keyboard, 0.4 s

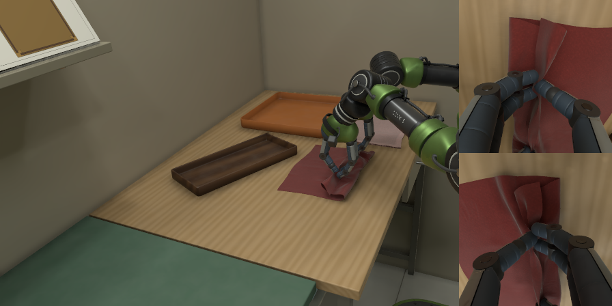R 308 547 1137, 0 100 0, 86 0 -51, 0, tips 0 -6 145, 12 4 147, -12 5 147. L 230 548 1006, 0 100 -1, -86 0 51, 0, tips 0 7 145, 12 -5 146, -12 -3 146. Base. Camera 593, -4 42 90, 100 10 0

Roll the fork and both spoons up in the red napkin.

R> a34 r2 w21 z34 thumb 0 -30 7 index 0 27 5 middle 0 27 5 L> a35 r3 w20 z34 thumb 0 29 7 index 0 -25 5 middle 0 -27 5
